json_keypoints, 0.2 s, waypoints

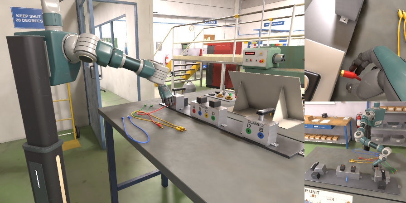R 585 -387 51, 39 2 -92, -71 -63 -31, 22, tips 15 28 125, 24 65 125, 6 66 125, -10 40 65, -21 38 59. Base. Camera -663 -704 415, 91 32 -26, 33 -95 -2
{"arm": {"points": [538.9, -389.5, 161.3, 600.4, -373.8, 57.3, 570.4, -400.4, 44.1], "thumb": [14.7, 28.3, 124.5], "index": [23.9, 65.3, 125.4], "middle": [6.4, 65.5, 125.4], "ring": [-9.6, 40.3, 65.3], "little": [-21.5, 38.4, 58.6]}, "base": [0.0, 0.0, 0.000]}

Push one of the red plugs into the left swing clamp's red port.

{"arm": {"points": [537.8, -390.1, 161.5, 599.3, -374.2, 57.6, 569.2, -400.9, 44.3], "thumb": [14.2, 28.3, 124.8], "index": [23.3, 65.7, 125.7], "middle": [6.4, 65.7, 125.4], "ring": [-9.7, 39.8, 65.7], "little": [-21.4, 38.6, 59.0]}, "base": [-0.1, 0.0, 0.000]}
